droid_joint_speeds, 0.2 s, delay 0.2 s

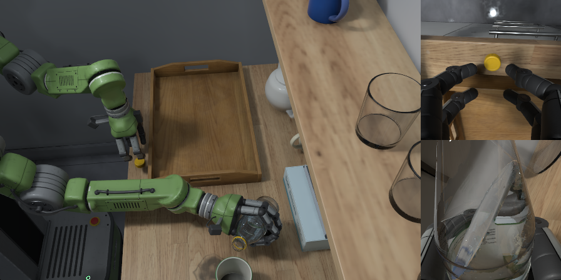R joints 3 31 -8 67 87 27 48, 799 -336 107, 90 -44 -3, -25 -46 -85, 0, tips 18 -7 143, 18 3 143, -18 4 143, -18 -5 143. L joints -32 -14 75 54 128 137 71, 463 -43 71, 11 -7 -99, 0 100 -7, 35, tips 19 25 147, 18 -25 146, -18 -25 146, -18 25 146. Torso joints 762. Camera 644 -718 946, 2 62 -79, 100 -7 -3

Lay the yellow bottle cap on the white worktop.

[0.00, 0.05, -0.04, -0.09, -0.21, 0.02, 0.40, 1.00, 0.000, 0.000, 0.000, 0.000, 0.000, 0.000, 0.000, 0.000, 0.000, 0.000, 0.000, 0.000, 0.36, -0.27, -0.06, 0.69, 0.42, -0.36, -0.03, 0.73, 0.000, 0.000, 0.000, 0.000, 0.000, 0.000, 0.000, 0.000, 0.000, 0.000, 0.000, 0.000, 0.000]
